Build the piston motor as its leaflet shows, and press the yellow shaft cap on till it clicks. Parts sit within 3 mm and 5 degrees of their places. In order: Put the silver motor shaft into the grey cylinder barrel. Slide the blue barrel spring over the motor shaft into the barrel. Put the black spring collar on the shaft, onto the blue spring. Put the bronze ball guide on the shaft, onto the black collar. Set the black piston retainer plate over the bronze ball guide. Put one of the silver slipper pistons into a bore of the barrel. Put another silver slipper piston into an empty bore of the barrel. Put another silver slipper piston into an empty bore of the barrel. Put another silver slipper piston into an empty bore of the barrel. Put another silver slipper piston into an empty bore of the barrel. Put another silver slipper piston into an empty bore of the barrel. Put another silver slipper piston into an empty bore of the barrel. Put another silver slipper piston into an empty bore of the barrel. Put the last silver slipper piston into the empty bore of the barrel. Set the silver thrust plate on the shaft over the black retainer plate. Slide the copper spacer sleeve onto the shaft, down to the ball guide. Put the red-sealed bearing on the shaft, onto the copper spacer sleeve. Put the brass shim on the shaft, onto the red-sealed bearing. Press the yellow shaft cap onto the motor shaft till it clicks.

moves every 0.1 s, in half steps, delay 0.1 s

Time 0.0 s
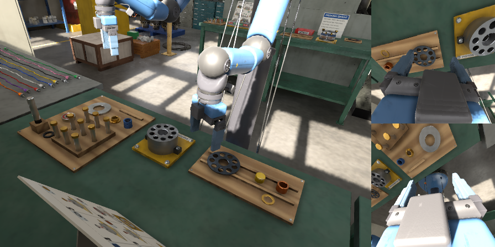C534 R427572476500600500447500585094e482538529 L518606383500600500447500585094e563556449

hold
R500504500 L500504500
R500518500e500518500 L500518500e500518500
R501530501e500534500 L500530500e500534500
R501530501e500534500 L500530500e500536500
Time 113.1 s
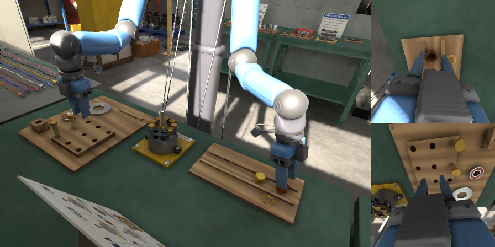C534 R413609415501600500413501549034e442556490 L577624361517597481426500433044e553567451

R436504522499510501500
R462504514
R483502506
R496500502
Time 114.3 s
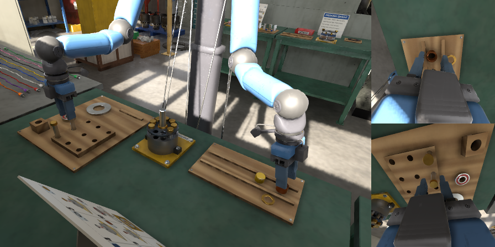C534 R400615420500600500416500555034e436556491 L577624361517597481426500433044e553567451

hold
R501498501500500500466
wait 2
R500500500
hold
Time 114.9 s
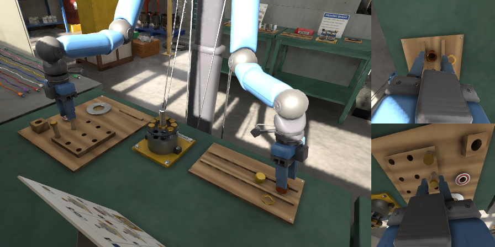C534 R400615420500600500416500555023e436556492 L577624361517597481426500433044e553567451

hold
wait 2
R500486500
R500468500
R500446500
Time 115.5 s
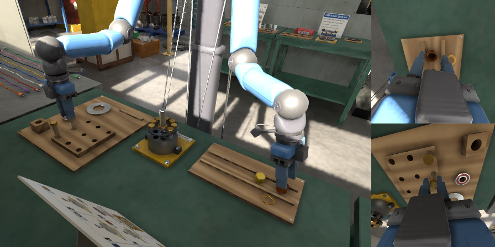C534 R400614420500600500416500555021e436556492 L577624361517597481426500433044e553567451

R506432500
R528434493
R553448487
R576464480
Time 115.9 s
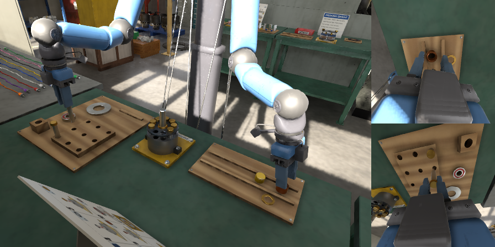C534 R402601419500600499416500555021e436555491 L576624361517597481426500433044e553567451

R593474477501498499500
R600482475
R598486474
R597486475500498500500
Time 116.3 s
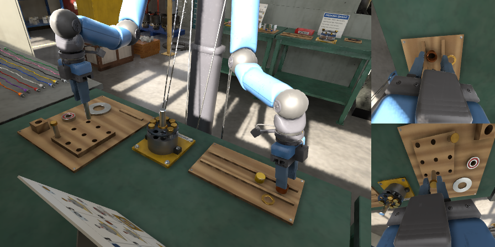C534 R421595414500600500416500554021e444556488 L577624360517597481426500433044e553567451

R598486477
R598486477
R597486475
R598486474
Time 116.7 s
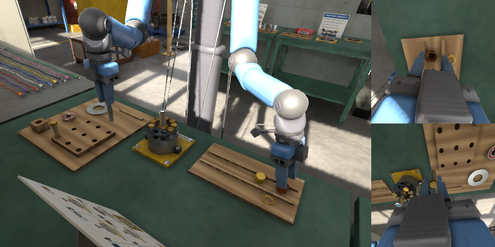C534 R443592408500600500415500553021e452554485 L577624361517597481426500433044e553567451

R598486474500498500500
R597486475
R597490475499498499500
R595494477
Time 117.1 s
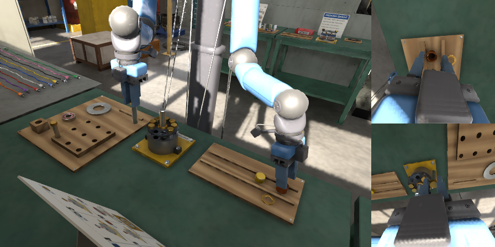C534 R464589402499600500415499552021e461551479 L577624360517597481426500433044e553567451

R588498479
R565502484
R539502490
R518500495
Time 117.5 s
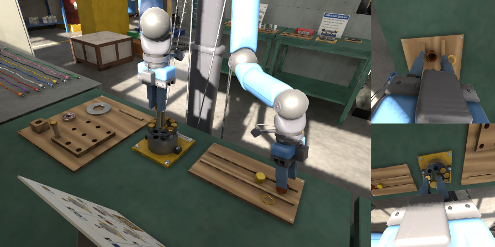C534 R483589397500600500415500552021e469545474 L577624361517597481426500433044e553567451

hold
R499500501
hold
R499502501
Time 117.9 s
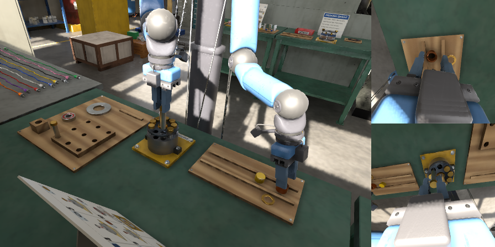C534 R485589396500600500415500552021e471545474 L577624361517597481426500433044e553567451

R500512500
R500522500
R499528501
R499528501
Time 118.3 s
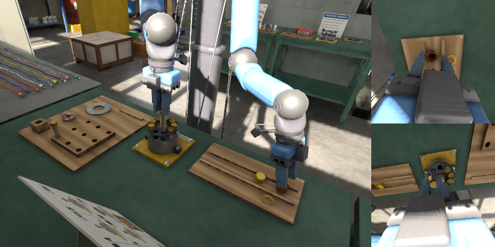C534 R485592396500600500415500552021e471545474 L577624361517597481426500433044e553567451

R499528501
R500528500
R501528501
R501528501
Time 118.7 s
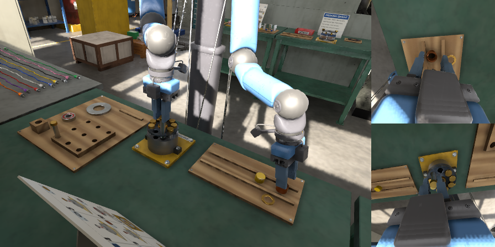C534 R485599396500600500415500552021e470546475 L577624361517597481426500433044e553567451

R500540500
R499556501
R499550501
R499536501
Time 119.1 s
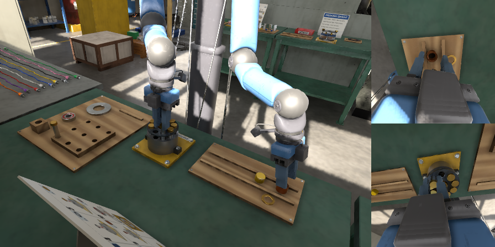C534 R485607396500600500415500552021e470546475 L577624361517597481426500433044e553567451

R499520501
hold
R499506501
hold
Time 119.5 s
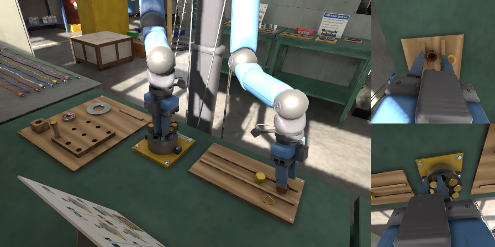C534 R485611396500600500415500552021e470546475 L577624361517597481426500433044e553567451

hold
R500502500
R500500500501500501510
R500500500501500501505
